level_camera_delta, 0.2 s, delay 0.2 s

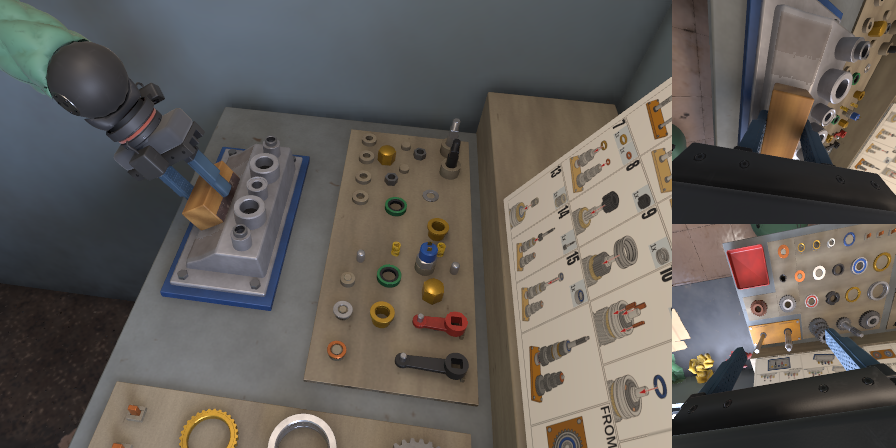R -91 199 -212, 0 100 0, 6 0 100, 110. L -169 538 520, 57 82 -8, 81 -57 -12, 43. Base. Camera 601, 2 76 65, 100 -2 0

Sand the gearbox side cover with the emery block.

R501500500500500500500 L517505596500500500490 B500500500
